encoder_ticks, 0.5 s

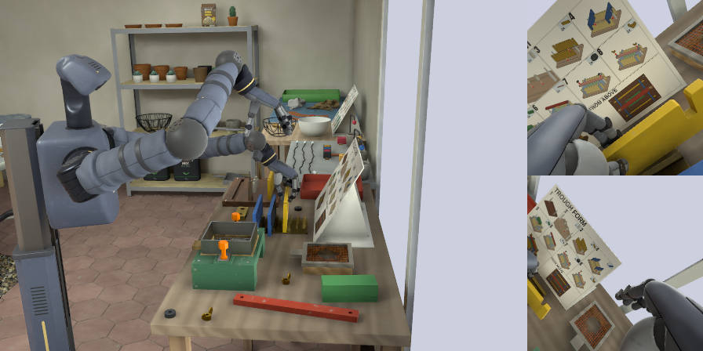R joints 114 35 -76 90 -101 97 -127, 572 -148 394, 0 0 -100, 100 0 0, 96, tips 15 -12 123, 21 106 124, 4 106 125, -13 107 122, -28 104 102. L joints 74 21 -66 74 53 -70 29, 689 69 109, 0 0 -100, -94 33 0, 7, tips 15 -36 124, 24 -59 125, 7 -58 126, -10 -40 61, -21 -40 55. Torso joints 673. Base. Camera 237 -1576 704, 21 93 -29, 97 -23 -2
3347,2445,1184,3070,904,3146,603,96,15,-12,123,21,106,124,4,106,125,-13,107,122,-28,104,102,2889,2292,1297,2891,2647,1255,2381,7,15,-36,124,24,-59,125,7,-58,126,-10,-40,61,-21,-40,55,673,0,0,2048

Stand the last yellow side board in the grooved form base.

3346,2447,1184,3073,903,3145,605,96,15,-12,123,21,106,124,4,106,125,-13,107,122,-28,104,102,2954,2400,1346,2971,2738,1166,2330,0,17,-50,120,23,-52,123,6,-50,122,-10,-41,57,-21,-41,53,674,0,0,2048
